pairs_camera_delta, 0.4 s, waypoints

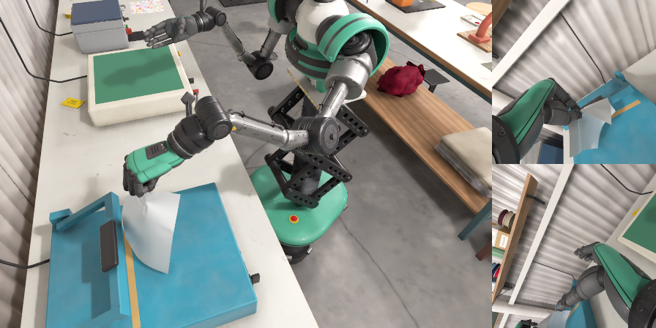R -253 -398 1005, -23 64 -73, -96 -3 27, 96, tips 15 -12 123, 21 106 124, 4 106 125, -13 107 122, -28 104 102. L -212 53 670, -28 74 62, 90 -2 43, 0, tips 15 -37 126, 17 -50 125, 6 -44 72, -10 -40 64, -21 -39 58. Camera 844, 1 -68 -73

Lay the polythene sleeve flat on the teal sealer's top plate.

R: position x=+1 y=+0 z=+0 rotation rx=+0.0 ry=+0.0 rz=+0.1 | L: position x=+113 y=+13 z=+98 rotation rx=-5.7 ry=-12.9 rz=+13.1 grip=+1 thumb thumb_x=+0 thumb_y=-7 thumb_z=-1 index index_x=+0 index_y=+4 index_z=-1 middle middle_x=+0 middle_y=+0 middle_z=+0 ring ring_x=+0 ring_y=+0 ring_z=+1 little little_x=+1 little_y=+0 little_z=+1
